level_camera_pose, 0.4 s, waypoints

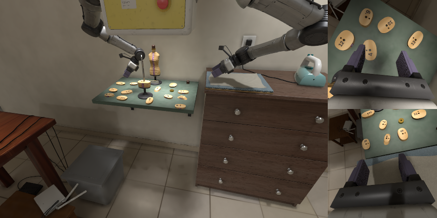R 294 313 936, -77 60 23, 29 0 96, 67. L -286 382 1161, -63 77 -6, -9 0 100, 71. Base. Camera 1340, -1 51 86, 100 3 0
R573578484423560523529500596067 L428595540437577494491500600071 B500500500

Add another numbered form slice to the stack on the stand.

L427614531424559474468500595071
